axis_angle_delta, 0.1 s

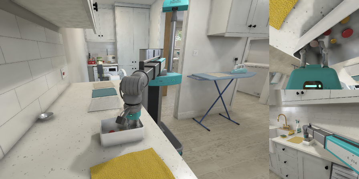R 715 -435 940, 0 0 -100, -60 -80 0, 27. Camera 1131 -535 1260, -92 24 -31, 26 97 -1

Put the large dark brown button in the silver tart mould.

position: 0.0 0.0 2.9; gripper: 2.4
